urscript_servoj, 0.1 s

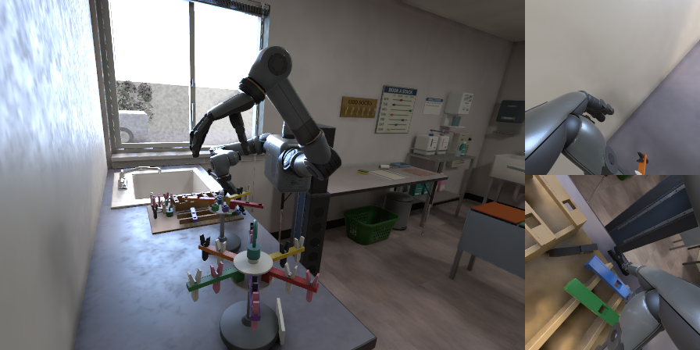R joints 72 26 -66 115 94 -87 -101, 366 127 40, 29 37 -88, -90 -21 -39, 88, tips 17 -13 122, 33 143 96, 6 40 65, -13 38 59. L joints 30 100 18 74 94 -101 -5, 440 605 415, 0 0 -100, -100 0 0, 96, tips 17 13 122, 29 -106 123, 6 -107 125, -18 -107 121. Torso joints 606. Base. Camera 503 1210 535, -25 -93 -28, -97 25 6
servoj([1.2487, 0.4460, -1.1501, 2.0088, 1.6408, -1.5101, -1.7692]) # right
rq_move(22) # right
set_thumb([0.017, -0.013, 0.122]) # right
set_index([0.033, 0.143, 0.096]) # right
set_middle([0.006, 0.040, 0.065]) # right
set_ring([-0.013, 0.038, 0.059]) # right
servoj([0.5174, 1.7468, 0.3173, 1.2953, 1.6368, -1.7653, -0.0935]) # left
rq_move(0) # left
set_thumb([0.017, 0.013, 0.122]) # left
set_index([0.029, -0.106, 0.123]) # left
set_middle([0.006, -0.107, 0.125]) # left
set_ring([-0.018, -0.107, 0.121]) # left
set_torso([0.606])
set_base([0.000, 0.000, 0.0000])

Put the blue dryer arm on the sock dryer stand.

servoj([1.2664, 0.3656, -1.1599, 1.9492, 1.6189, -1.4846, -1.7554]) # right
rq_move(20) # right
set_index([0.033, 0.146, 0.092]) # right
set_middle([0.006, 0.041, 0.065]) # right
servoj([0.5183, 1.7472, 0.3157, 1.2945, 1.6377, -1.7648, -0.0937]) # left
set_base([0.000, 0.000, 0.0001])
